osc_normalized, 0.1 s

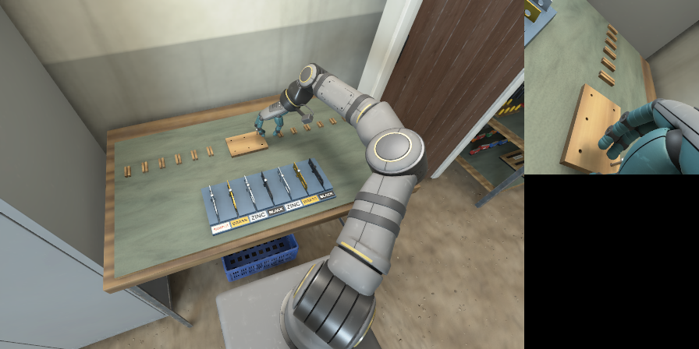R 568 -79 68, 6 1 -100, 39 92 3, 23, tips 12 22 104, 20 57 105, 6 57 105. Base. Camera 11 134 624, 58 -20 -79, -32 -95 0

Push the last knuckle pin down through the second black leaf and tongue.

[0.056, 0.026, -0.005, -0.010, 0.012, -0.023, 0.44, 0.000, 0.000, 0.000, 0.000, 0.000, 0.000, 0.000, 0.000, 0.000, 0.000, 0.000, 0.000]
